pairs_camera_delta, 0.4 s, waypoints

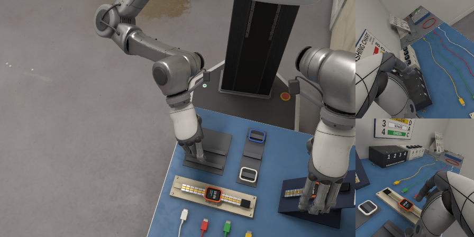R 70 80 1132, 36 57 74, 1 79 -62, 36, tips 13 15 126, 16 87 127, 7 47 80, -11 43 71. L 262 118 825, 1 48 88, 17 -87 47, 104, tips 9 10 133, 25 -112 135, 6 -113 135, -11 -113 131. Camera 1155, -1 -48 -88

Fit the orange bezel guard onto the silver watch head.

done
